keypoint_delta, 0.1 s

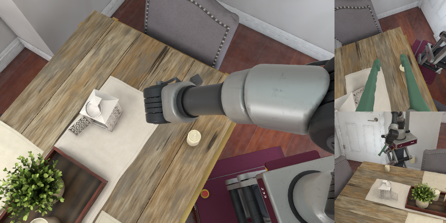R 66 708 297, 31 87 39, 79 0 -61, 62. Camera 978, -1 94 35, 100 1 0

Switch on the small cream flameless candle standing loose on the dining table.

R503526458500470535512471553
